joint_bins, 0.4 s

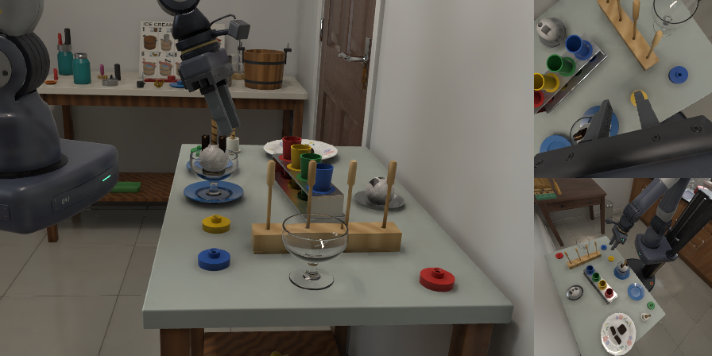R joints -19 12 119 -12 27 25, 409 98 181, 38 3 -92, 6 -100 -1, 36. Torso joints 514. Camera 702 -731 395, -25 91 -33, 96 27 4

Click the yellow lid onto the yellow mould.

147 162 161 133 58 90 84 128
